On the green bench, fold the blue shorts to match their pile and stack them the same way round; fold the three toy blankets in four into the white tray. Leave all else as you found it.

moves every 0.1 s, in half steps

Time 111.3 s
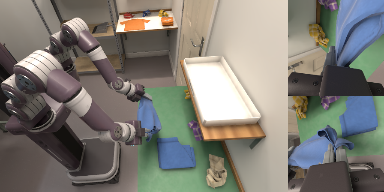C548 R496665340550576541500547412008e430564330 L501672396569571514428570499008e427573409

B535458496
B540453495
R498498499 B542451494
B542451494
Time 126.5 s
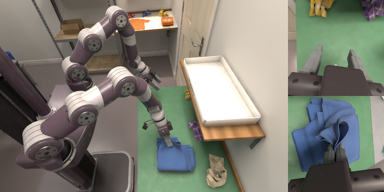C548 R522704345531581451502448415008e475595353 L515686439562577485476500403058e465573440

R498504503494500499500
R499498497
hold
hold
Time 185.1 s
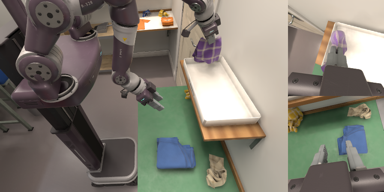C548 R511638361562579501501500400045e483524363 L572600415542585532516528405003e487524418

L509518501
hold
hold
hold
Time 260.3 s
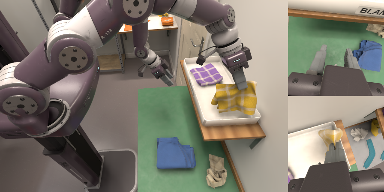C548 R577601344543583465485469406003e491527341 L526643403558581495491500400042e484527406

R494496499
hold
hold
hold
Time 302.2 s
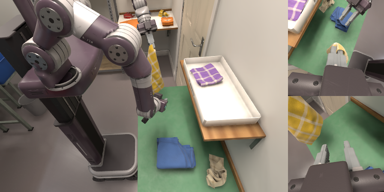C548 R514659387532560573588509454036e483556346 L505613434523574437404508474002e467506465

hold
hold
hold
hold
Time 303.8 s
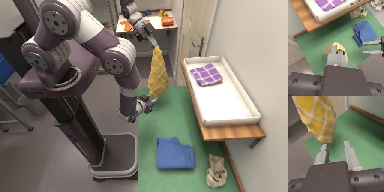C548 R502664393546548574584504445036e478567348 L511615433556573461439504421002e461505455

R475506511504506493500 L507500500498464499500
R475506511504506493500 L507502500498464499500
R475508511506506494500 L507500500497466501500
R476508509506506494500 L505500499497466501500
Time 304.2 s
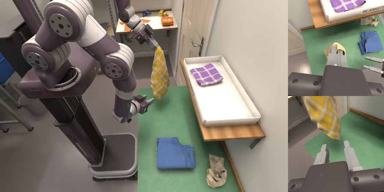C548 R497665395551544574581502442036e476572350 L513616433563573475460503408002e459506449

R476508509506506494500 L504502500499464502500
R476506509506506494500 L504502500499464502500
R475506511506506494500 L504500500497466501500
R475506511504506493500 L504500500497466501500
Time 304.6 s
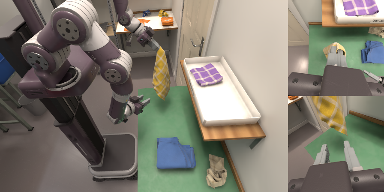C548 R492667397556538573579502439036e474578352 L515616433567574491484502401002e458507443

R474506512507506492500 L504500500497464501500
R473506510507506492500 L504502500497464501500
R476506509506506494500 L502502501499466502500
R476506509503506495500e496528519 L502502501499468502500
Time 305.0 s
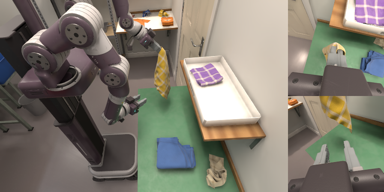C548 R488669399561533572576501435036e471584355 L516617433567574507509501400002e459507437

R483504506502504497500e500520512 L500500500500478500500
Re501508503 L497500501
hold
hold
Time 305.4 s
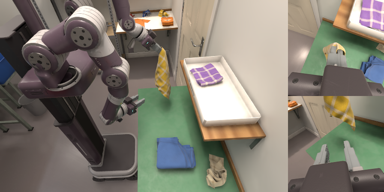C548 R486670399563531571575500434036e471587357 L516617433566574513519501402002e460508434

hold
hold
hold
L496498502
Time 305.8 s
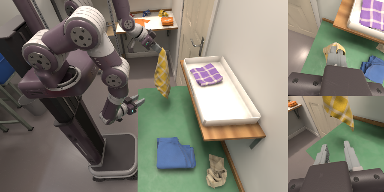C548 R486670399563531571575500434036e471587357 L516617433566574513519501402002e460508434

hold
hold
hold
hold
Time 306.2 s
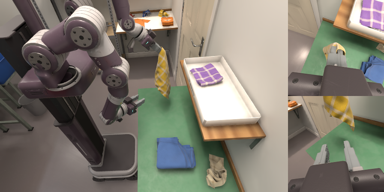C548 R486670400563531571575500434036e471587357 L516617433566574513519501402002e460508434

hold
hold
hold
hold
Re511506497
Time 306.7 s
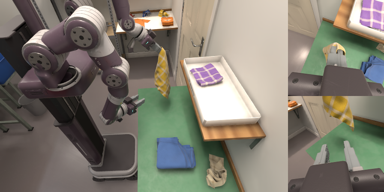C548 R486670400563531571575500434036e471587357 L516617433566574513518501402002e460508434

Re528512496
Re541520497
Re546522497
Re546522497
Re547520495
Re549522496
Re549522496
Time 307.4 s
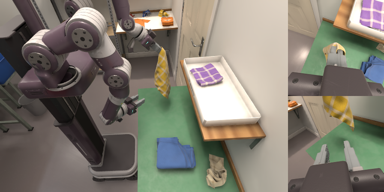C548 R486670399563531571575500434036e473587357 L516617433566574513518501402002e460508434

R499500502 L499498502498496499500
R499498506500504500500 L499498502497484501500
R500494512500506500500 L501498503497472501500
R500494512500508500500 L501498503499466502500
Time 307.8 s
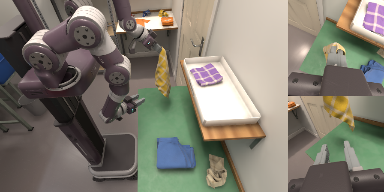C548 R486669401565531570573500432036e472587361 L517617434563575521532500405002e460508432

R500494512501510498500 L501498503499466502500
R500494512500510500500 L501498503497466501500
R499494513500510500500 L499498502497466501500
R499494513500510500500 L498498503497466501500
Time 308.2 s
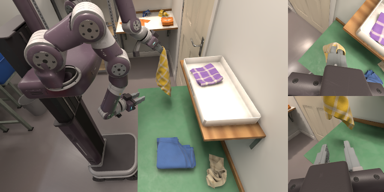C548 R486668403569531565568500427036e471587371 L517617434556576534554499416002e463508427

R497494512500508500500 L499500502499466502500
R498494511500508500500 L499500502499466502500
R500494512501510498500 L499498502497466501500
R500494512501510498500 L499498502497466501500
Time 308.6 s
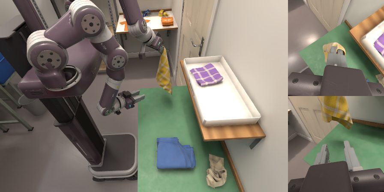C548 R487668405573531561564500423036e467586381 L518617434546577545570499429002e466510424

R499492513500508500500 L498498503499466502500
R500492512500508500500 L497500501499466502500
R500494512500510500500 L498500499497466501500
R498494511500510500500 L498498499497466501500
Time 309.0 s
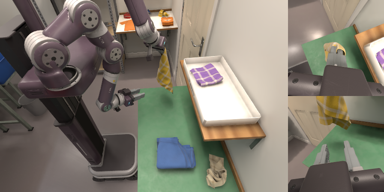C548 R487666408577531556559500419036e462585391 L518617434532578554587499451002e469512421

R498494511500510500500 L497498501497466501500
R498500499500500500500 L497498501500500500500
hold
hold
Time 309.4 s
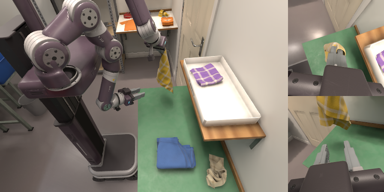C548 R487666408577531556559500419036e461584392 L518617435531578555588499452002e469512421

hold
hold
hold
hold
R511504504501488498500
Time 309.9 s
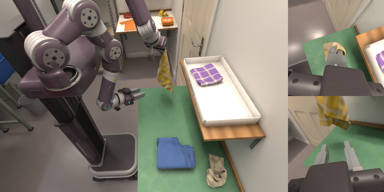C548 R487666408577531556559500419036e461584392 L518617435531578554587499452002e469512421

R529508510503476495500
R499498502500500500500
hold
hold
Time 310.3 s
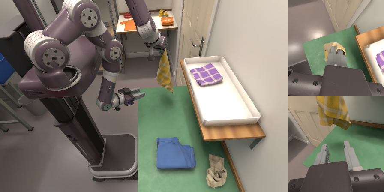C548 R487666408577531556559500419036e461584392 L518617435531578554587499451002e469512421

R497498501
hold
R500498500
R507498500
R516498500
R523498500
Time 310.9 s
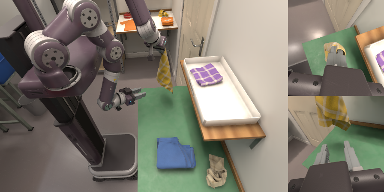C548 R489666409577531556559500419036e463584391 L518617435532578554587499451002e469512421

R531498499
R535498500
R535498500
R521498501
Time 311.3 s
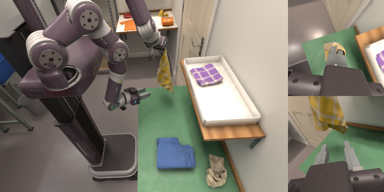C548 R496666409577531556559501419036e468582386 L518617434532578554587499451002e469512421

hold
hold
hold
hold
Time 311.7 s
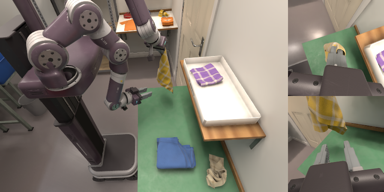C548 R497666409577531556559501419036e469582386 L518617435532578554587499451002e469512421

R506502513502486497500
R516504524505474496500
R520504528505468496500
R520502528505468496500
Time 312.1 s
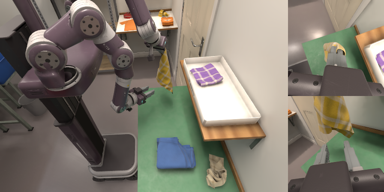C548 R500667413569528567569501428036e473584379 L518617435532578554587499451002e469512421

R519502530505466496500
R519502530506466494500
R518504529505466496500
R517504526505468496500
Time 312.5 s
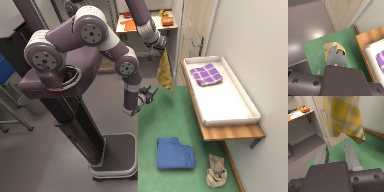C548 R505668419552522582584501446036e478586372 L518617434532578554587498451002e469512421

R519502527505468496500
R518502525503470495500
R510502515502480497500
R501500505
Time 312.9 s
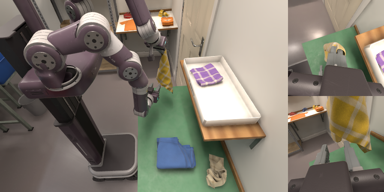C548 R508669424536518591593500463036e481589369 L518617434532578554587499451002e469512421

R496498502500498500500
hold
R497498501
hold
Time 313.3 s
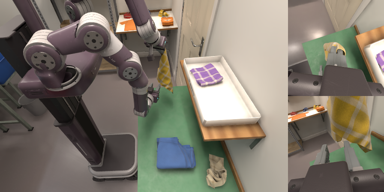C548 R508669424535518592593500464036e481589369 L518617434532578554587499451002e469512421

hold
hold
hold
hold
hold
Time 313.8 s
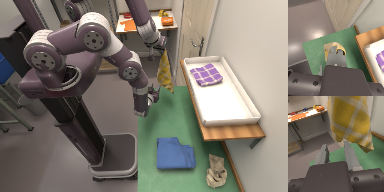C548 R508669424535518592593500464036e481589369 L518617434532578554587499451002e469512421

hold
hold
hold
hold
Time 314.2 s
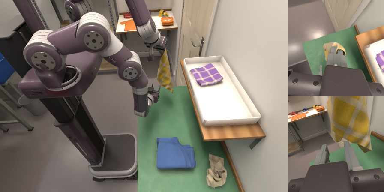C548 R508669424535518592593500464036e481589369 L518617434532578554587499451002e469512421

hold
hold
hold
hold
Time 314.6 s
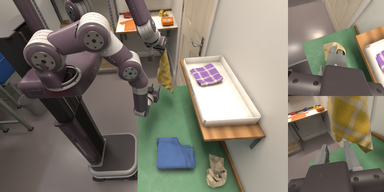C548 R508669424535518592593500464036e481589369 L518617434532578554587499451002e469512421

hold
hold
hold
R510506511505492499500
R521514519512484495500
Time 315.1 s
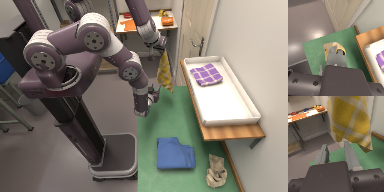C548 R509669424533517593594500466036e482591369 L518617434532578554587499451002e469512421

R521514527510484494500
R517508531507490497500
R513504540503494499500
R508502542502494501500
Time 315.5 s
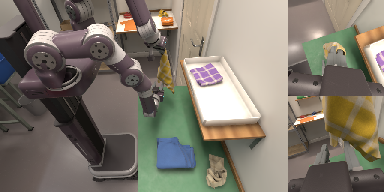C548 R513672431525510596597500474036e481599371 L518617434531578555587499451002e469512421

R503500527
R498498511
hold
R500498500501500498482
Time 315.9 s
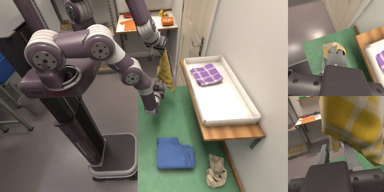C548 R514672435524510597597500476036e481600373 L518617435532578554587499451002e469512421

hold
hold
hold
R497498501500502500491
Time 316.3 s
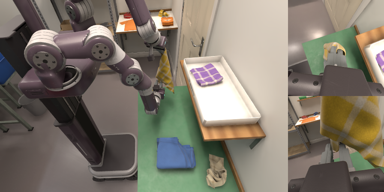C548 R514672435524510597597500476018e481600373 L518617434532578554587499451002e469512421

R498498499500502500491
R498498499500500500495
hold
hold
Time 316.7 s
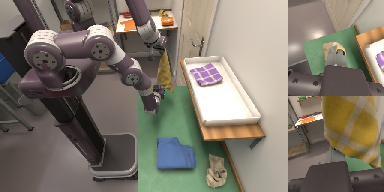C548 R514672435524510597597500476002e481600373 L518617434532578554587499451002e469512421

hold
hold
R497498501
hold
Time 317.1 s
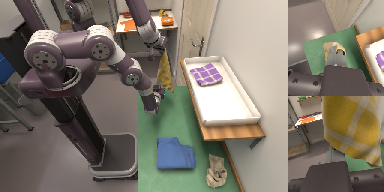C548 R514672435524510597597500476002e481600373 L518617434532578554587499451002e469512421

hold
hold
hold
hold
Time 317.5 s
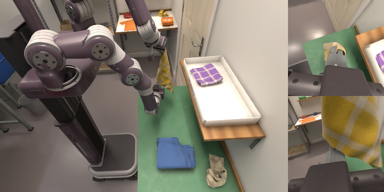C548 R514672435524510597597500476002e481600373 L518617434532578554587499451002e469512421

hold
hold
hold
hold
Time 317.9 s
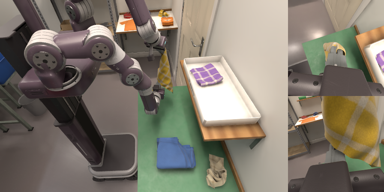C548 R514672435524510597597500476002e481600373 L518617434532578554587499451002e469512421

hold
hold
hold
R494498499497500501500 L499500502498500499500
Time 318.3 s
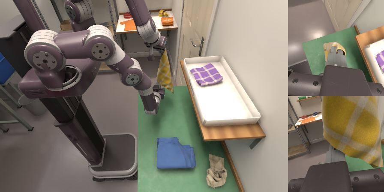C548 R514672435524510597597500476002e481600373 L518617434532578554587498451002e469512421

R471492490490502501500 L505508512489504491500
R446486482484504504500 L508518521479510485500
R433482479480504507500 L508522526472512481500
R433482479477504507500 L506522525471512483500
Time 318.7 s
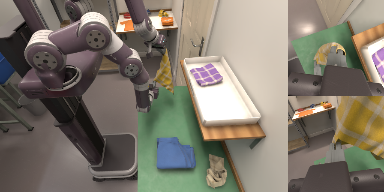C548 R504669430526522594596500473002e481590373 L520621438543581540583482447002e469511427

R445482479478504506500 L505520519471512483500
R458482480478504506500 L504520516471510483500
R470482480481506505500 L501520514472502481500
R476482479482508503500 L499518513472492481500
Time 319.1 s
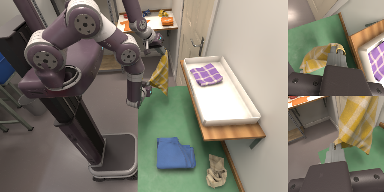C548 R497666427529536589595499469002e480576374 L521625442553582523578464449002e466513436

R480482479482508503500 L498516511472486481500
R482480480482508503500 L498514511472486481500
R483480481482508503500 L496514511472486481500
R486480480482508503500 L496514511472486481500
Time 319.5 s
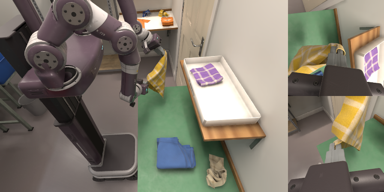C548 R493662422533549580593497463002e479566376 L521630444563577512576443468002e461519442

R487480478482510503500 L497514510472486481500
R489480479482510503500 L497514510473486482500
R492482482482510503500 L495512509473484482500
R495482481481508500500 L494512510473486482500e505526515
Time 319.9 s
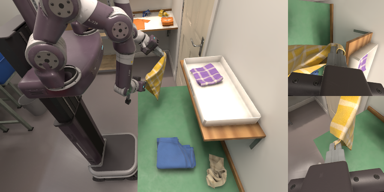C548 R491658418537559572591494458002e476555378 L520633446570571506571431486002e459525446

R497484482481508500500 L494512510472492484500
R499486483479508499500 L494512510474498489500
R500488481477506496500 L491514511476510497500
R502486480476504493500 L491514511479522504500
